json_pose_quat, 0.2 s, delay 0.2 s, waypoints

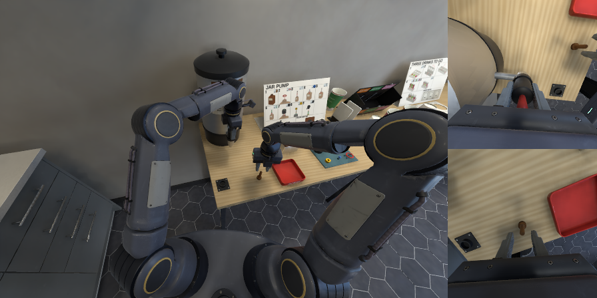R 432 -150 88, 0 0 -100, 0 -100 0, 35. L 566 -1 172, 0 0 -100, -94 -33 0, 36. Base. Camera 50 4 671, 64 4 -77, 6 -100 0
{"right": {"position": [0.432, -0.150, 0.088], "rotation": [0.002, 1.000, -0.001, 0.000], "gripper": 0.035}, "left": {"position": [0.566, -0.001, 0.172], "rotation": [0.002, -0.816, 0.577, 0.000], "gripper": 0.036}, "base": [0.000, 0.000, 0.000]}

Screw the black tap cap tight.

{"right": {"position": [0.432, -0.150, 0.087], "rotation": [0.000, 1.000, 0.000, -0.001]}, "left": {"position": [0.566, -0.002, 0.171], "rotation": [0.002, -0.564, 0.826, 0.000], "gripper": 0.047}}
